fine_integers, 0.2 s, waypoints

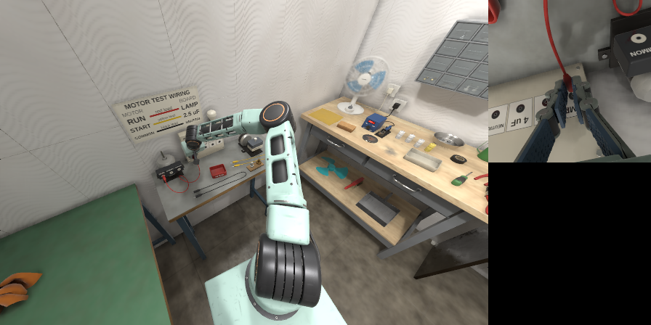R 722 87 89, 55 9 -83, -16 99 0, 10. Camera -7 101 717, 63 -29 -72, -42 -91 0
72191,8708,8867,-2046,25407,665,1003

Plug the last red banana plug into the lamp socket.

72729,8681,8867,-2038,25391,662,26
